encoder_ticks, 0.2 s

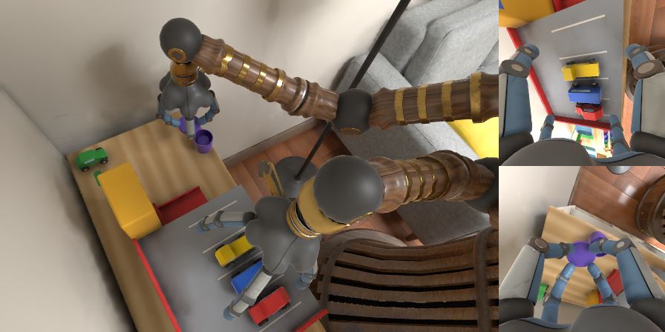R joints 10 42 -17 74 12 -113 -107, 803 -240 822, 1 0 -100, -42 91 -1, 43, tips 0 -32 177, 33 0 178, 0 31 177, -33 -2 178. L joints -86 58 80 128 -69 -98 46, 557 90 956, 26 18 -95, -14 -97 -22, 195, tips 0 110 179, 110 0 179, 0 -110 179, -110 0 179. Torso joints 309. Camera 601 217 1569, 1 -45 -89, -96 -24 11
2162,2524,1849,2885,2188,763,836,43,0,-32,177,33,0,178,0,31,177,-33,-2,178,1070,2704,2954,3507,1267,927,2575,195,0,110,179,110,0,179,0,-110,179,-110,0,179,309

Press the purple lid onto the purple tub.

2157,2501,1856,2929,2177,735,890,28,0,-23,173,14,0,169,0,15,169,-15,0,169,1070,2704,2954,3506,1267,928,2575,195,0,110,179,110,0,179,0,-110,179,-110,0,179,309
